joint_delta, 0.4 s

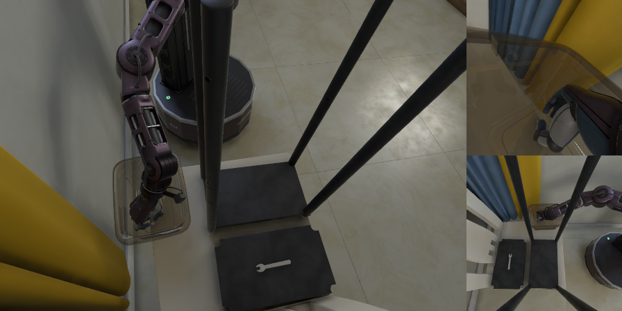R joints 45 78 -72 51 61 -53 100, 343 -704 470, 18 0 -98, -28 -96 -6, 5, tips 14 26 90, 15 52 92, 5 37 62, -8 34 55, -18 33 50. Torso joints 304. Camera 602 -785 1234, -22 45 -86, 83 55 8

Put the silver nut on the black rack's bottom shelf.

R481468498455504529499500t500500500i499501499m500500500r500499500l500500500
